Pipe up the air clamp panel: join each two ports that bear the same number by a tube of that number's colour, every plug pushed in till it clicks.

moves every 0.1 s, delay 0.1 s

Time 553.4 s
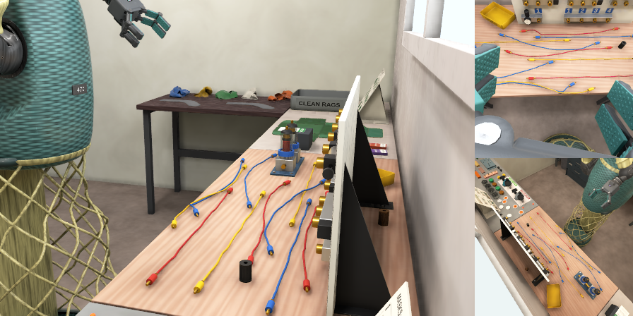C516 R440515609568568474452515413112e390402529

R482500499492501502500e497498513
R486500499494501502500e498498510
R490500499496501501500e499498507
R494500499497500501500e499499505
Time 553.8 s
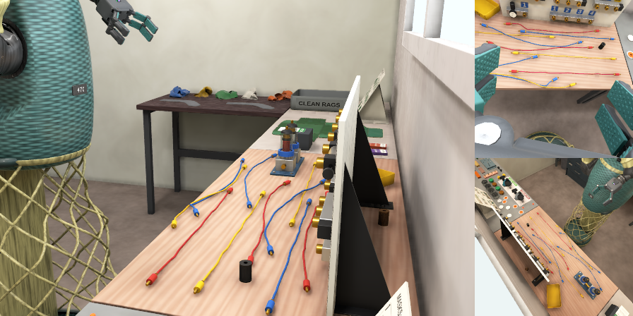C516 R431515608566566465451503413112e388400535

hold
hold
R500498500500501500460e503501497
R501487500500501500460e515508484
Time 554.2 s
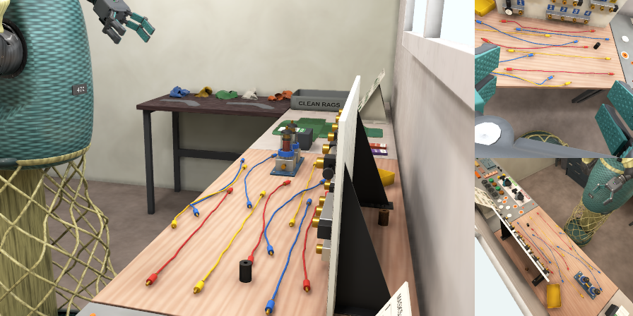C516 R429515608566566463451500413112e388400537

R506478498500503500460e530516473
R521488492501507500460e538520478
R535506487501510500460e533517491
R539522487500512500460e528514505
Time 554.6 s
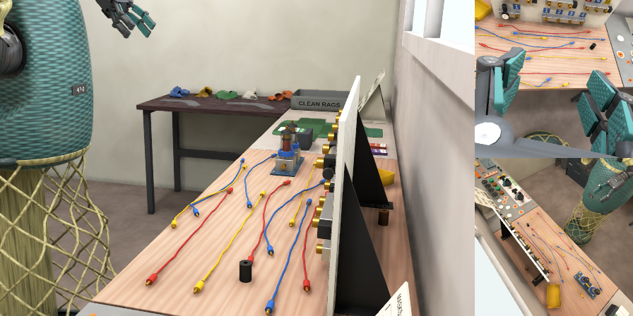C516 R433509606563566460446500416072e399406528

R538532488500513500460
R537537487500513500500
R537538486500513500461
R537539486501513500500
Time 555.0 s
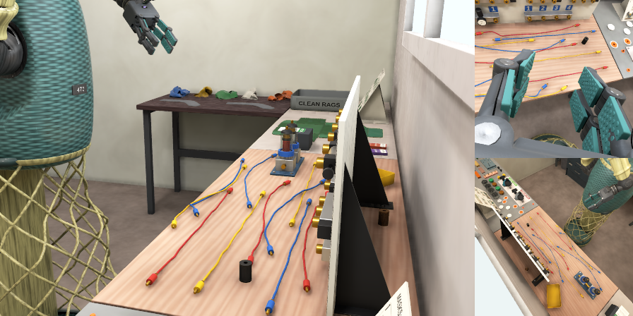C516 R450522600554567449431500428041e412413532

R536539487501513500500
R536538487501513500500
R537538487501513500500
R537539486501512500500
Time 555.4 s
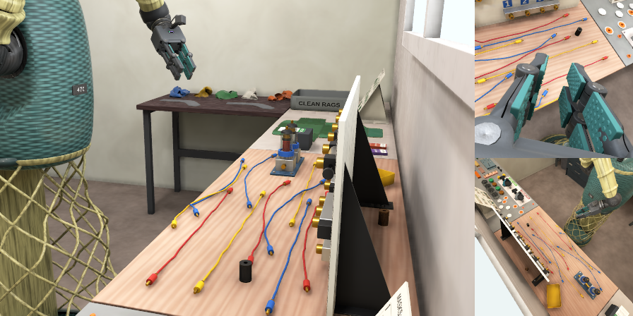C516 R466539594541568439418500443025e426422538

R537539486501512500500
R536538487501513500500
R536538487501513500500
R537539486500513500500
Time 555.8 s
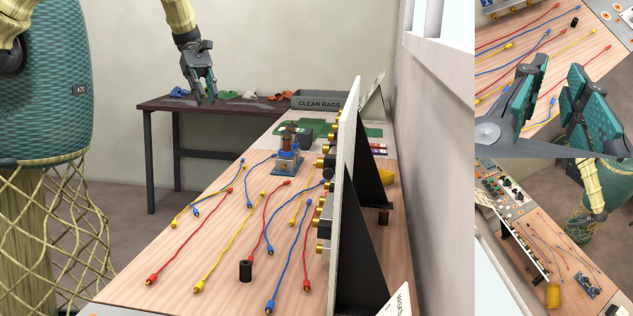C516 R483555588528569433408499461025e440435541

R537539486500513499500
R537539486501512499500
R536538486501512500500
R536538486501513500500
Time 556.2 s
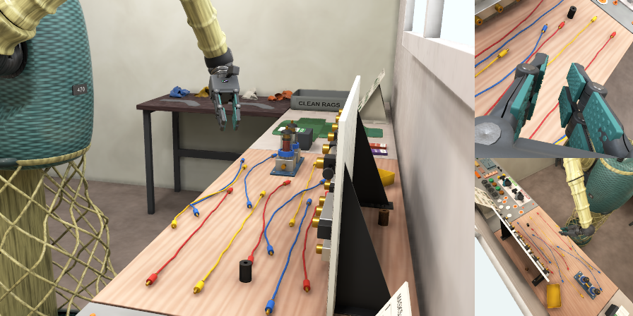C516 R499573582514569429402499480025e452451544

R537538486501513499500
R537538485501513499500
R537538484501512499500
R538536483501512499500
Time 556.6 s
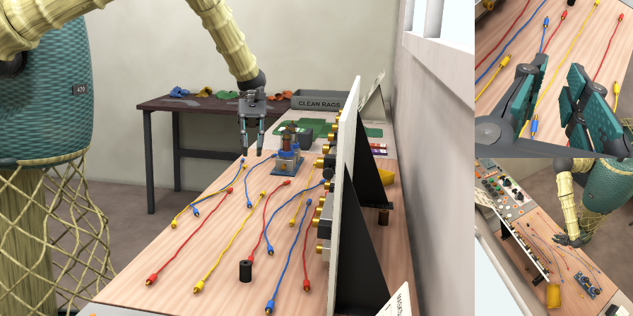C516 R515589576499570428400499501025e462470544

R538535482501513499500
R537533481501511499500
R535531482500508499500
R528524485500505499500
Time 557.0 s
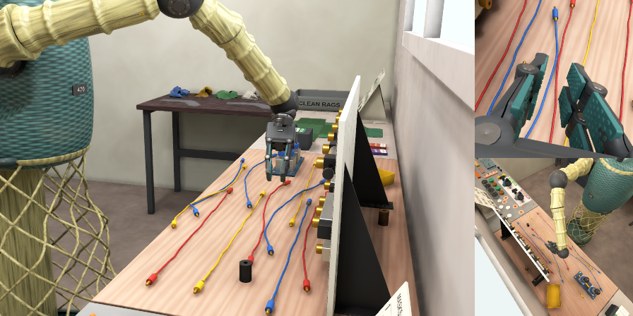C516 R531605568485571431402499520025e469490544

R521517489
R512509493
hold
R501499500500500499500
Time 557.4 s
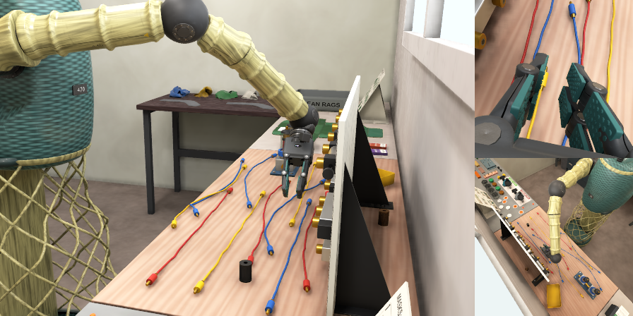C516 R540613563482571432403499525025e471502545

hold
R500500499500500499497
R500507492
R499514483
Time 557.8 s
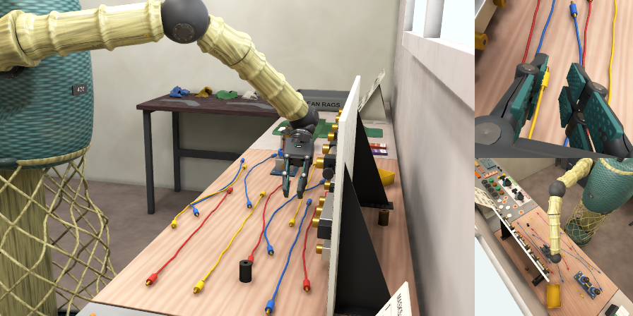C516 R541613563483571432403500525025e471502545

R499521481
R499524485
R499523492
R500517497499500499500
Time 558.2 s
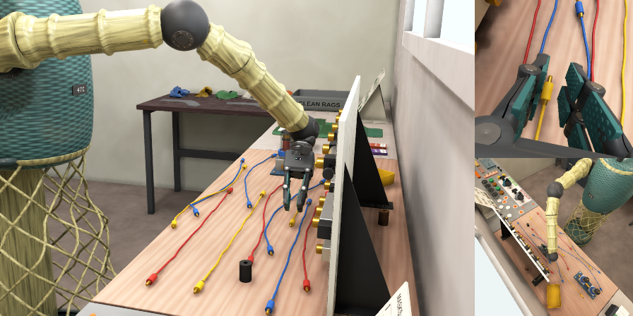C516 R540620556483571432403500525022e471507541

R500510500
hold
hold
hold
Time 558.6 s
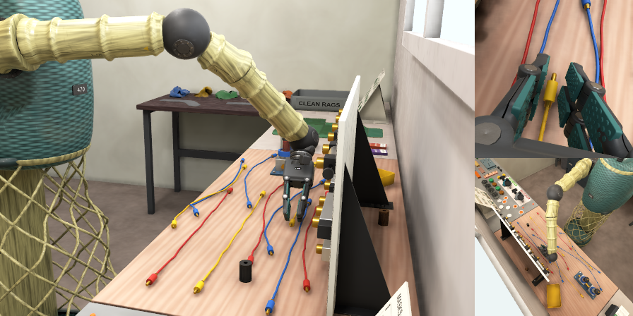C516 R541626555483571431403501525022e472511542

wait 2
R500501500
R500503500
R499505500
R499505500
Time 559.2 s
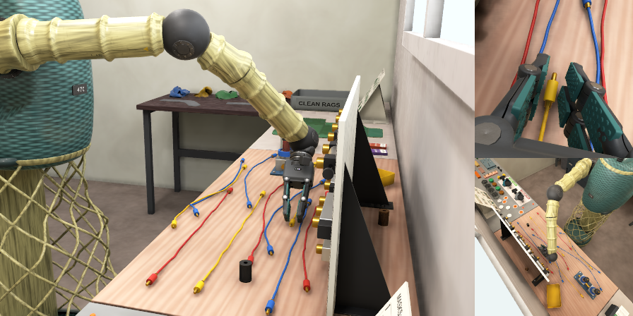C516 R540627555483571431403501525022e472512542

R500500500
hold
hold
hold
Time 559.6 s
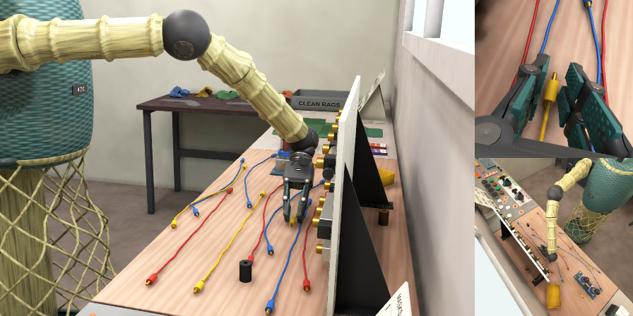C516 R541627555483571431403501525022e472512542

hold
hold
R500500500500500500478
hold
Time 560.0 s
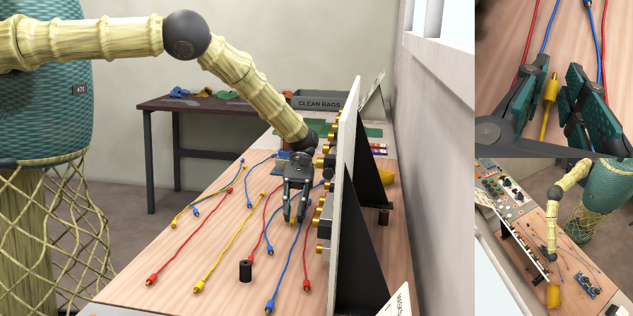C516 R541627555483571431403501525022e472512542

hold
hold
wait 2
R498487500
R495473501
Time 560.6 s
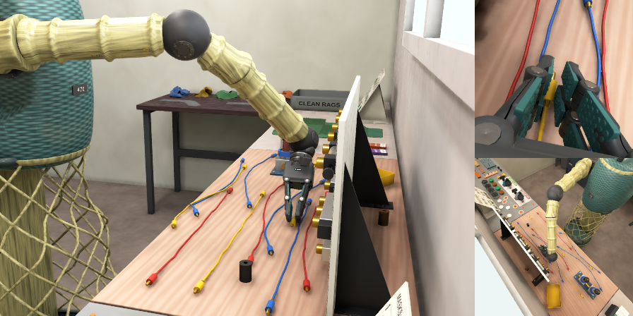C516 R541627555483571431403501525013e472512542

R487461501501498500500
R477457502500495501500
R470456502500491501500
R465459503500488501500
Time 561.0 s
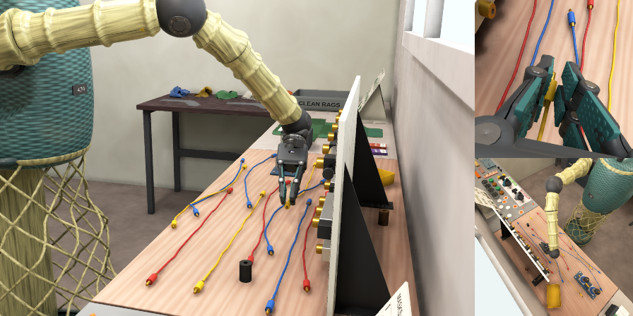C516 R535613555487571431402501520013e469496537

R462460502500487500500
R460462502500487500500
R460463503500487501500
R460464503500487501500
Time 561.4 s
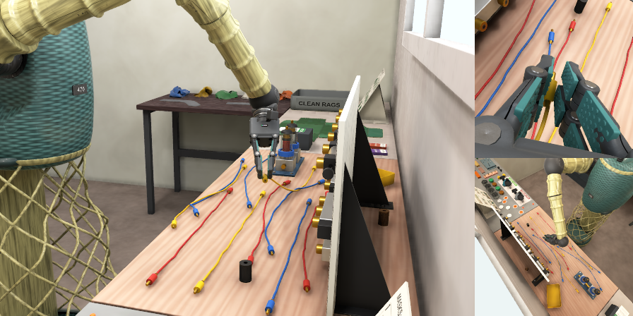C516 R518595556501571430400502500013e461471531

R459463503500487501500
R459463503500488501500e472455492
R460463503500487501500e470457492
R460463503499487501500e468460489
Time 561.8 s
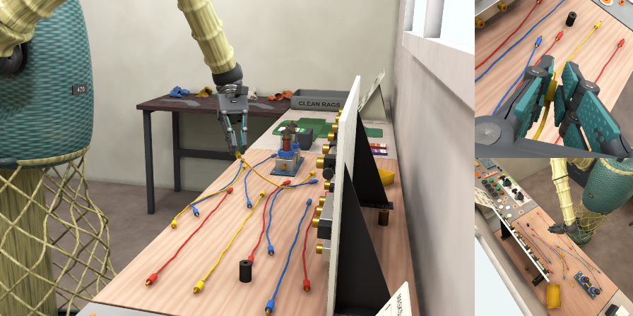C516 R503581557513571431402501482013e449451526

R460464503500487500500
R460464503500487500500
R460463503500487501500
R464464504499487501500
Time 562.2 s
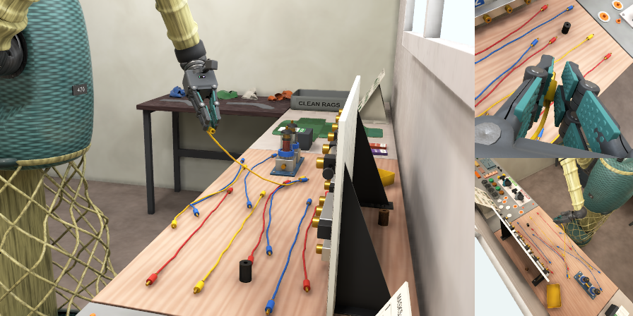C516 R483563559529571436408502460013e434434521

R483472510499487501500
R507483515500487501500
R531501515500487500500
R545516513500486500500
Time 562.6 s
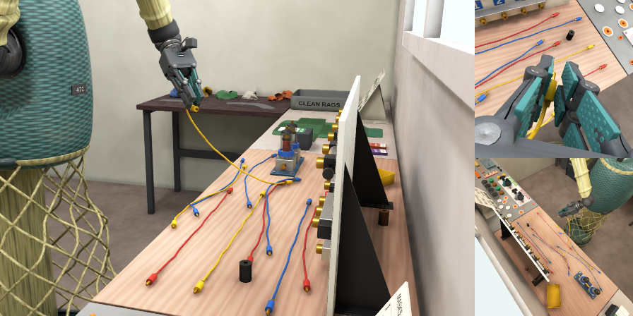C516 R474552562540571442417500444013e423425517

R549523512500485500500
R549523512501485499500
R549522511501486499500
R550522511500486499500
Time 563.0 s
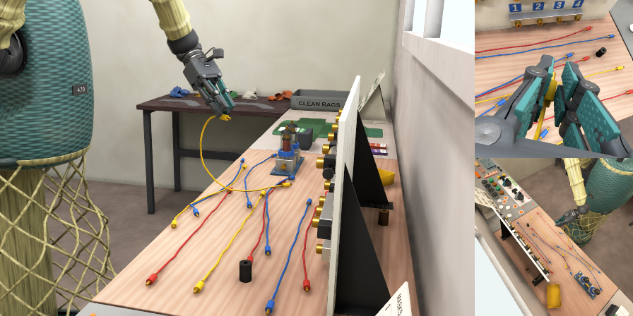C516 R496560568551571452432500427013e433433518

R550523511500485499500e522527498
R549523512501485500500
R549523510501486500500
R549523510500486499500
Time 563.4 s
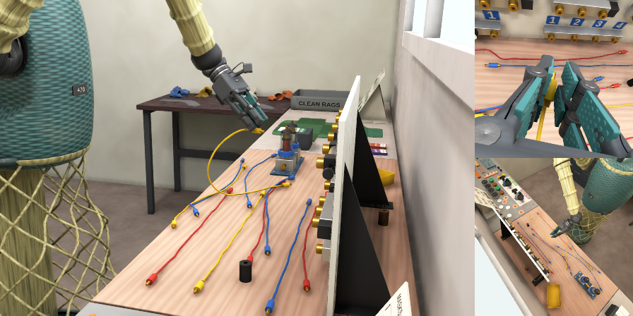C516 R515568573559571462447500415013e442444518

R549525510500485499500
R547526508501486499500
R543526502501490499500e518531495
R537525496500493499500e516530496
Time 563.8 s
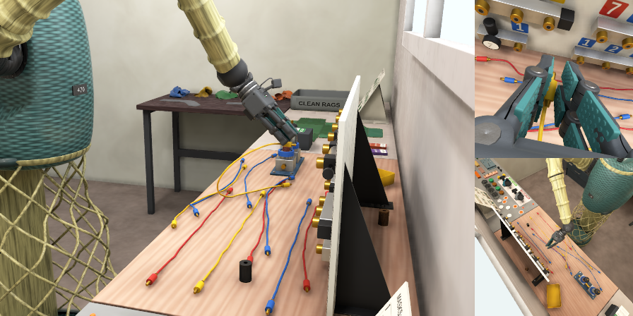C516 R539580577566571477468500405013e451456519

R529517495
R521507495
R511501497
hold
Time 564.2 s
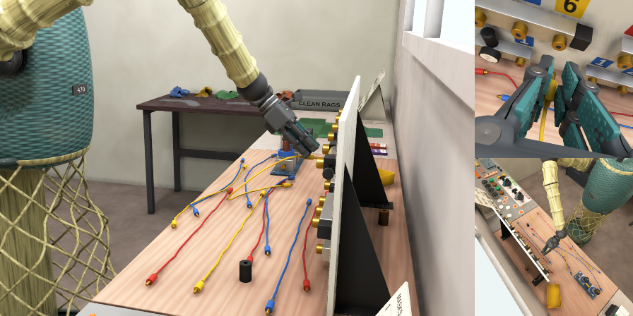C516 R551588576568571482474500404013e456465518

R500500500
hold
hold
hold
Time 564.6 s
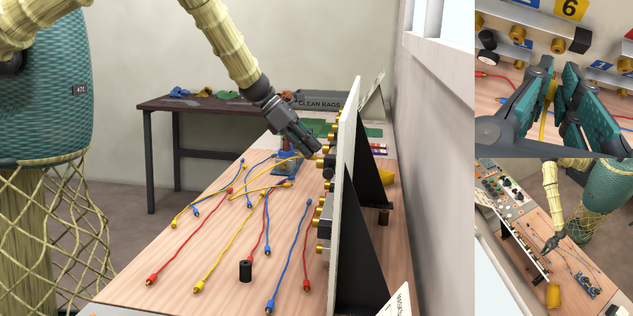C516 R553588575568571482474500404013e456466518

R505500499
R511501498
R513502497
R512502497500499500500
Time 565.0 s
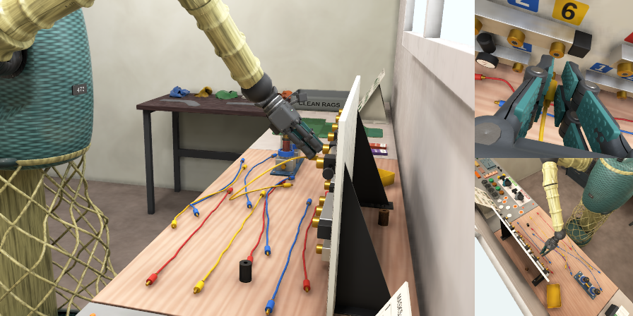C516 R555588575568571481474500404013e457467519

R510501498
R507501499
R506500499
R507500498
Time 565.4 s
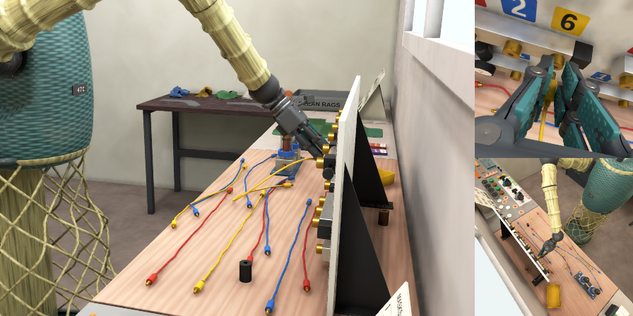C516 R560589573568571482474500403013e458468519

R507500498
R506499498
R507499498500500499500
R508500497
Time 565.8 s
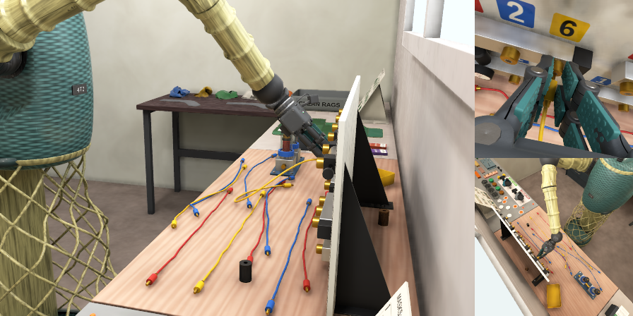C516 R562589573568571482474500403013e458469520

R509500497
R511500497
hold
hold
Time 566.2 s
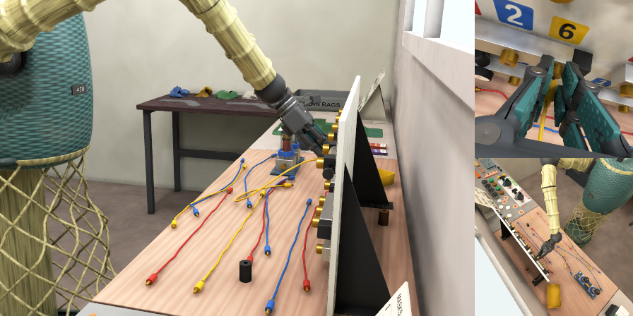C516 R563589573567572482474500403013e458470520

hold
R510500497
R512500496
R513500496
hold
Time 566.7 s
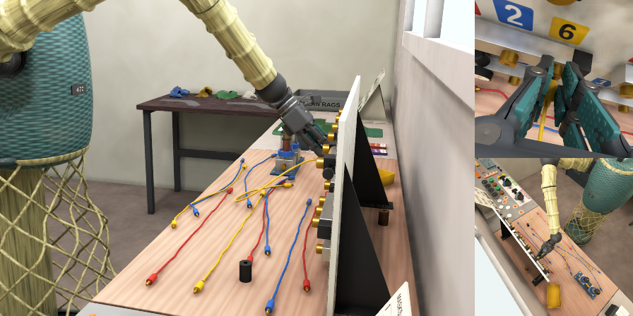C516 R563589573566573483474500403013e458470520

hold
hold
R514500496
R515500495
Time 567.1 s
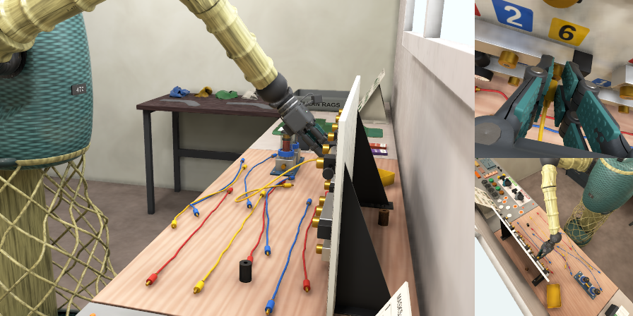C516 R564589573566573483474500403013e458470520

R515500495
hold
hold
R518500495e503508498
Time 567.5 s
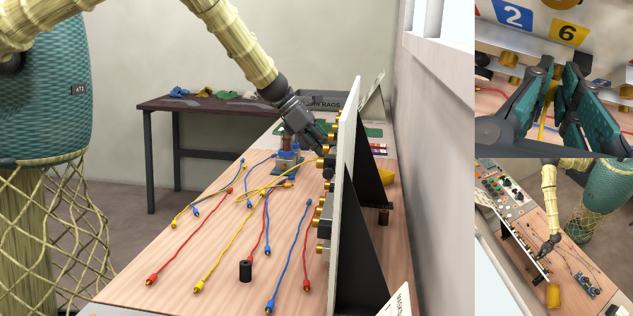C516 R564589573566573483474500403013e458470520

R519500494e503509498
R520500494e503508499
hold
hold
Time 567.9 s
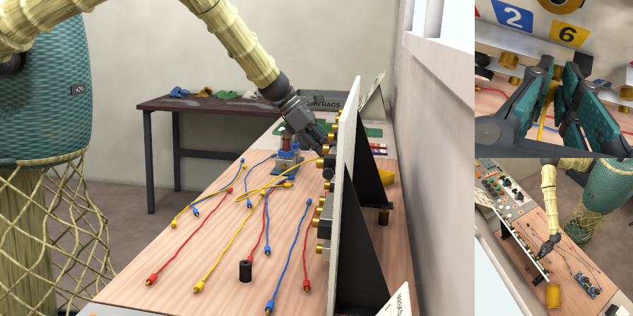C516 R564589573565574483475500403013e459471520

hold
R508500497
R500500499499500495513
R499500500
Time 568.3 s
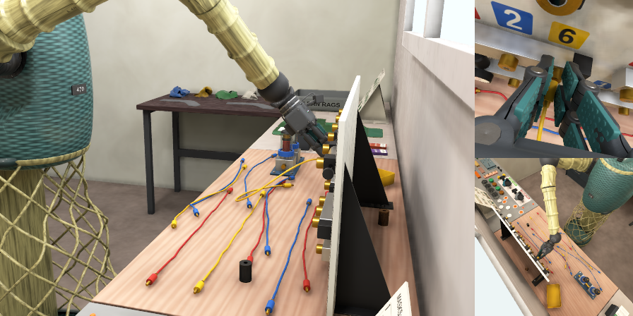C516 R565589573566573483475500403013e458470520

hold
hold
R498500501
R494503502
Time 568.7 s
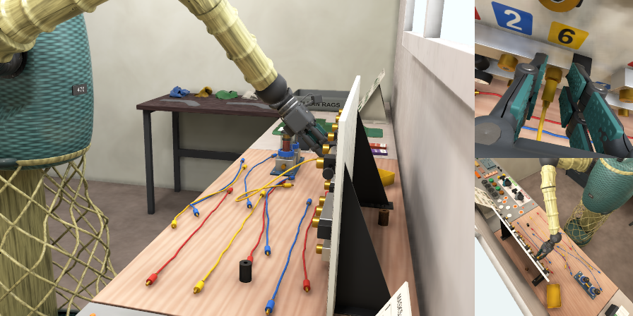C516 R564589572568571482475500403026e458470519

R489505503
R486506503
R487505503500501500500
R493503502
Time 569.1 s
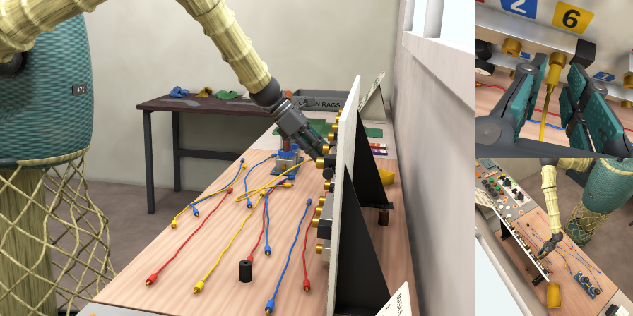C516 R560591574568571482474500403026e458470519

R498501501
hold
R500500500500500500474
hold
hold
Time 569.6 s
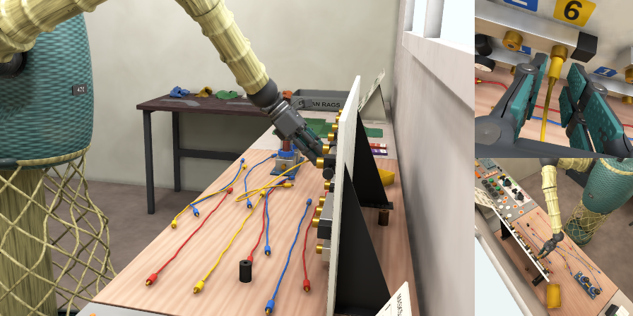C516 R558592574568571482474500403026e458470519

hold
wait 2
R501500500
R504500499
R507500499
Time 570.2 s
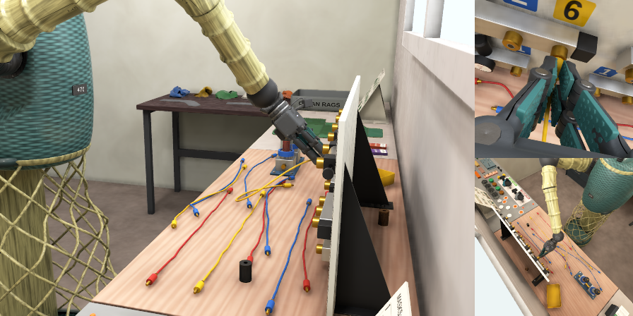C516 R558592574568571482474500403006e458470519

R510500498
R512500497
R515500496
R516500495
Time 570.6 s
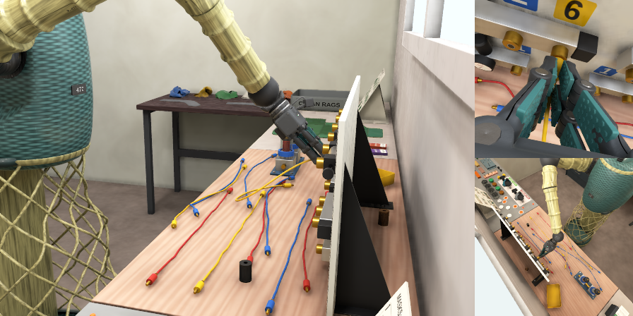C516 R559591574567572482474500404006e458470520

hold
R515501495
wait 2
R510501497
R505500498
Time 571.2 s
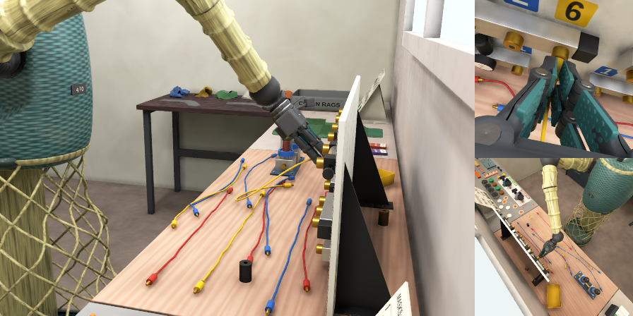C516 R559591574566573482474500403006e458470520

R501500499e500502496
R499500500
R498500500
hold
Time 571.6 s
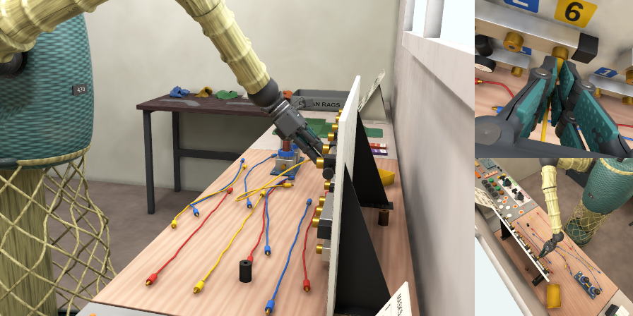C516 R559591574568571482474500403006e458470519

hold
R500499500
hold
hold
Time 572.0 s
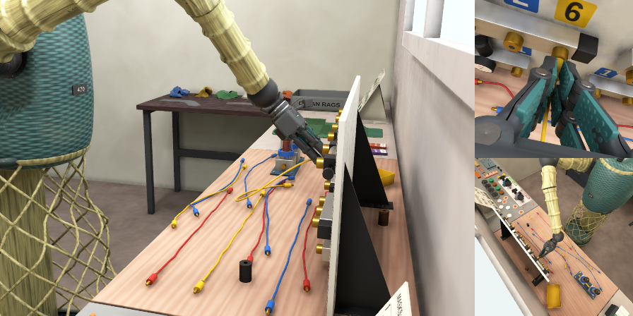C516 R559591574568571482474500403006e458470519

hold
R499500500500500500519
hold
hold
hold
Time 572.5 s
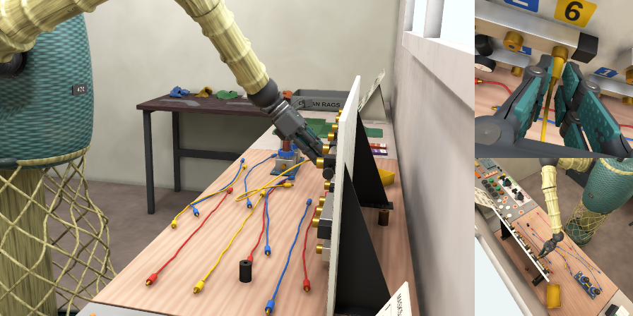C516 R559592574568571482474501403024e458470519

R497496502
R488488504
R479481506500502500500
R473481508500506500500
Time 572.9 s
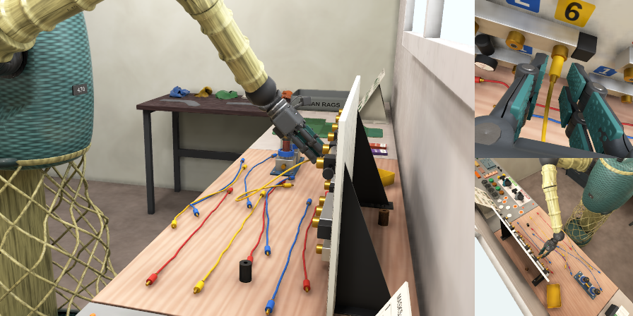C516 R556589575568571482474501403026e457468519

R473488510500511500500
R476501511499515501500
R479510512499518501500
R478514513500519501500
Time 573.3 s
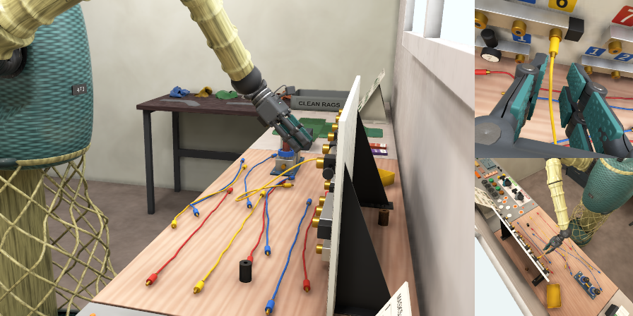C516 R545584579565571472460500408026e455461524

R478514512500519500500
R479513511500519500500e510514523
R480514512500519500500
R480514512500518501500
